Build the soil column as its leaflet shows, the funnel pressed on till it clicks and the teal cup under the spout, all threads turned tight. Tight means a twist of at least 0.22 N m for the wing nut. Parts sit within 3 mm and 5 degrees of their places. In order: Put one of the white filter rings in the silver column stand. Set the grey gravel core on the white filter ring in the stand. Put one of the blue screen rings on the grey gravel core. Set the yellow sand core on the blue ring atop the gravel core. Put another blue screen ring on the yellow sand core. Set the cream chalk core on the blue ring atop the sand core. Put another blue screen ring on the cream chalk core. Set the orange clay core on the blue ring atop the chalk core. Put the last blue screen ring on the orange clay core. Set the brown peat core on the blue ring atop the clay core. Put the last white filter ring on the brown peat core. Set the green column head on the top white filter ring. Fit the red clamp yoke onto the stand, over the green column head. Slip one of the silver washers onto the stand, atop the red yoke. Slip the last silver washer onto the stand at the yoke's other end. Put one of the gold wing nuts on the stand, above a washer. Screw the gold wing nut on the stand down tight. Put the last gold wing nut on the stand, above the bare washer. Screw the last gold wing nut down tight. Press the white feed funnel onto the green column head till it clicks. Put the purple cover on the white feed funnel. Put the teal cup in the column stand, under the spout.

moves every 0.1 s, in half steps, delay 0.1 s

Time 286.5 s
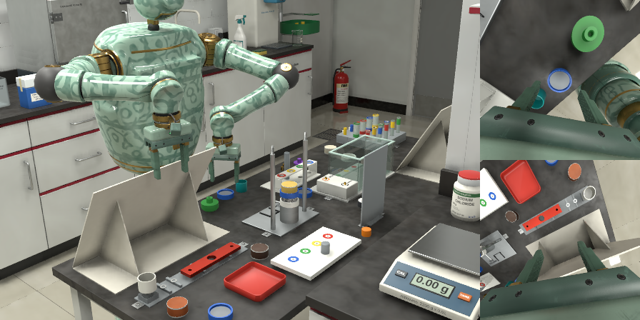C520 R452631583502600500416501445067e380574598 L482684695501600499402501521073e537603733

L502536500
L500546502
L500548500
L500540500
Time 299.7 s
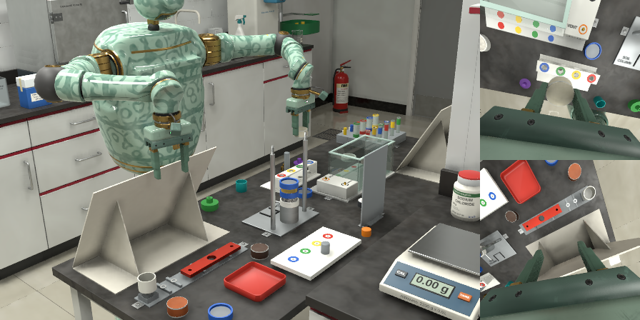C520 R452630583502600500416501445067e380574598 L548651720501600500433501426047e542584792

L457470399
L459472399
L459474397
L461476395
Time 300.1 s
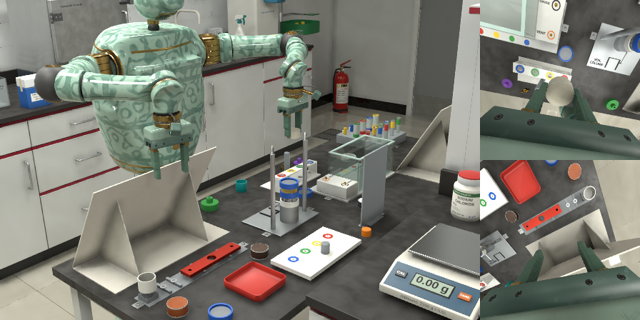C520 R452630583502600500416501445067e380574598 L539645698500600500433500426047e546581770

L463482395
L465486394
L470492390
L474498388
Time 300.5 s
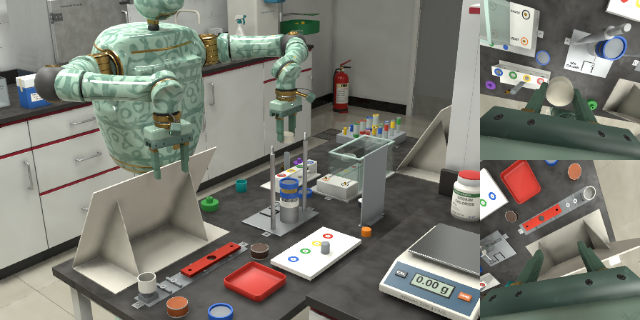C520 R452630583502600500416501445067e380574598 L532642675500600500433500426047e544579746

L482512389
L490524392
L501540400
L512550413
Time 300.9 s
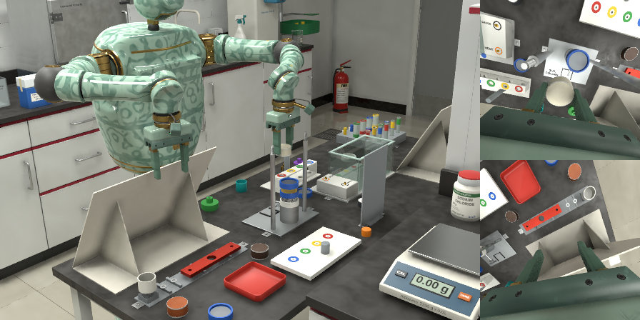C520 R452631583502600500416501445067e380574598 L529647652500600501433500426047e535583723

L519550438
L518540462
L512522483
hold
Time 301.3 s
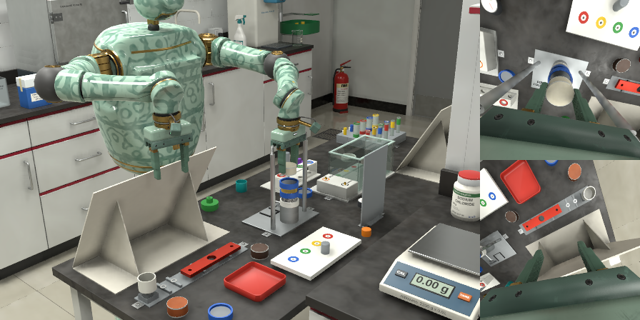C520 R452631583502600500416501445067e380574598 L532655642500600500433500426047e528590714

hold
hold
hold
hold
L500512502500500498500
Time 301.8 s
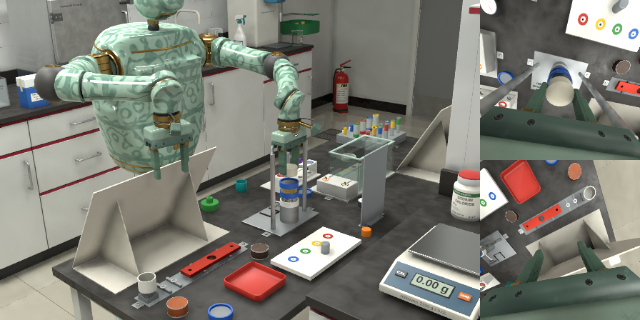C520 R452631583502600500416501445067e380574598 L532656642500600500433500426047e528590714

L500524504
L500526502
L500520502
L500518502
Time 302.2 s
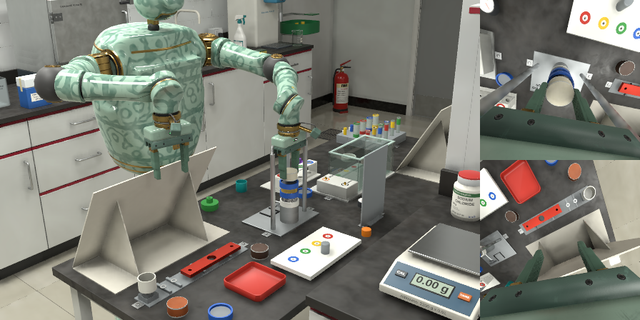C520 R452631583502600500416501445067e380574598 L532660643501600500433501426047e527592714

L500514500
hold
hold
L500500502
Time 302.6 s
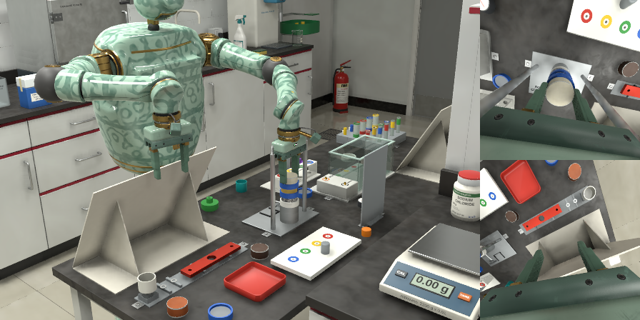C520 R452631583502600500416501445067e380574598 L532663643501600500433501426047e527594714

hold
L500500502500500500514
hold
hold
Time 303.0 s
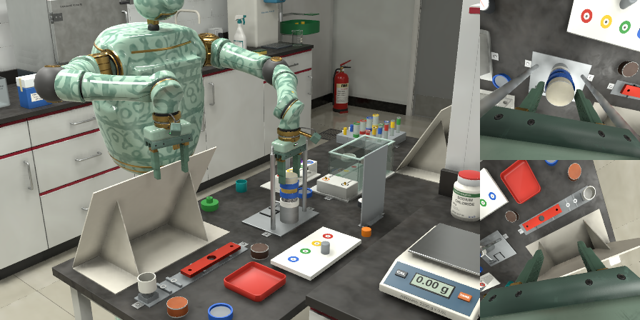C520 R452631583502600500416501445067e380574598 L532663643501600500433500426061e527594714

hold
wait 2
L498476500
L498454504500496500500
L496436518498486500500e524454521
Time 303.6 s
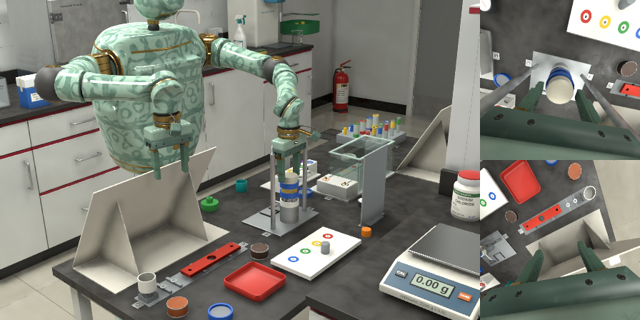C520 R452631583502600500416501445067e380574598 L532658643501600500434500425061e528592715

L490434535500476500503
L484444559500468500500
L477462580500464502500
L484486593502462502500
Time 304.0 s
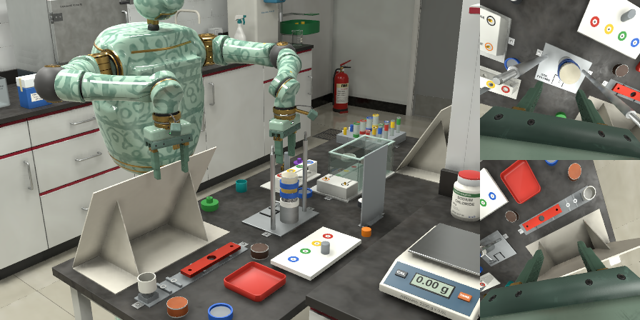C520 R452631583502600500416501445067e380574598 L529647654502600498451499413064e536581726

L493508596502462502505
L510532594502462502500
L524550589502464502500
L535566582502468502500
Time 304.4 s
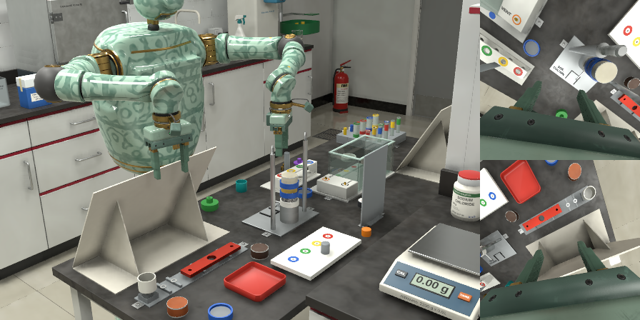C520 R452631583502600500416501445067e380574598 L530651671501600499474499404069e542580739

L542574573500470502500
L546578561500474502500
L548582554500478500503
L549584546500482500500
